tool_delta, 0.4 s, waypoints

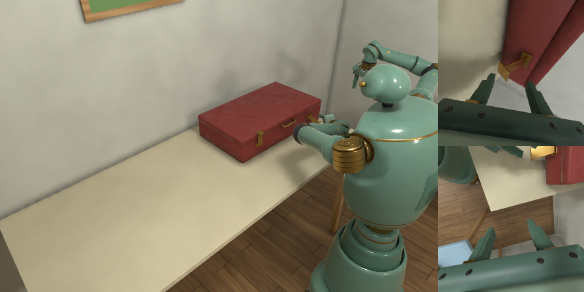R 706 778 1586, -6 100 7, -65 -10 75, 61. L 521 954 1557, -17 35 92, -26 -92 30, 58. Base. Camera 1037, -2 57 82, 100 4 0

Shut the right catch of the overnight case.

L503498509500499500500 B500500500
